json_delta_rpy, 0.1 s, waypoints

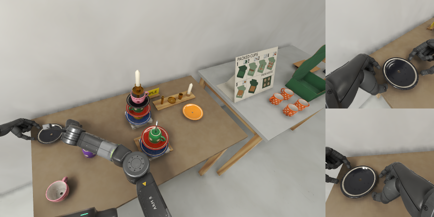R 679 269 22, 3 57 -82, 100 -5 0, 32, tips 15 15 124, 15 80 126, 6 43 75, -10 40 66, -21 39 60. L 686 411 22, -3 -57 -82, -100 6 0, 32, tips 15 -14 124, 15 -79 126, 6 -44 74, -10 -41 66, -21 -39 60. Base. Camera 197 -118 786, 63 -15 -76, -10 -99 10

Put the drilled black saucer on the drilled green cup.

{"right": {"position": {"x": 0.1, "y": 2.2, "z": -5.9}, "rotation": {"roll": -0.1, "pitch": -0.1, "yaw": 0.0}, "thumb": {"thumb_x": -0.2, "thumb_y": -0.1, "thumb_z": 0.0}, "index": {"index_x": 0.5, "index_y": -0.5, "index_z": 0.0}, "middle": {"middle_x": 1.0, "middle_y": 0.0, "middle_z": -0.5}, "ring": {"ring_x": -0.1, "ring_y": 0.2, "ring_z": 0.3}, "little": {"little_x": 0.3, "little_y": -0.2, "little_z": 0.6}}, "left": {"position": {"x": 0.0, "y": -2.9, "z": -7.6}, "rotation": {"roll": -0.1, "pitch": -0.2, "yaw": 0.0}, "thumb": {"thumb_x": 0.1, "thumb_y": 0.1, "thumb_z": 0.0}, "index": {"index_x": 0.2, "index_y": -0.4, "index_z": 0.0}, "middle": {"middle_x": 0.0, "middle_y": 0.0, "middle_z": -0.7}, "ring": {"ring_x": 0.0, "ring_y": -0.2, "ring_z": 0.0}, "little": {"little_x": 0.3, "little_y": 0.0, "little_z": 0.0}}, "base": {"forward": 0.0, "left": -0.1, "turn_left": 0.0}}
